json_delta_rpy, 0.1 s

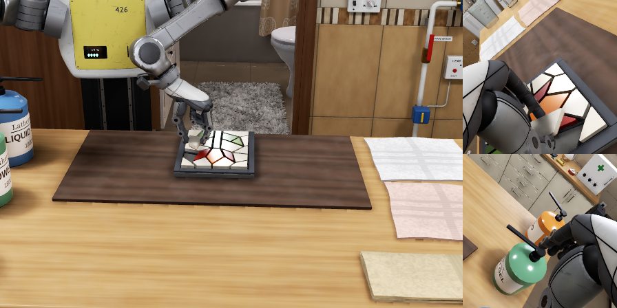R 614 -240 321, 0 0 -100, 100 0 0, 104, tips 9 -10 133, 25 112 135, 7 113 135, -11 113 131. L 643 206 74, -1 1 -100, -21 -98 -1, 13, tips 15 -30 134, 17 -70 135, 7 -48 68, -11 -47 60. Base. Camera 2103 88 733, -89 13 -43, 13 99 1

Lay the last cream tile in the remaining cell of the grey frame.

{"right": {"position": {"x": 0.0, "y": 0.3, "z": 0.0}}, "left": {"position": {"x": 0.8, "y": -1.9, "z": -1.0}, "grip": 0.00}}
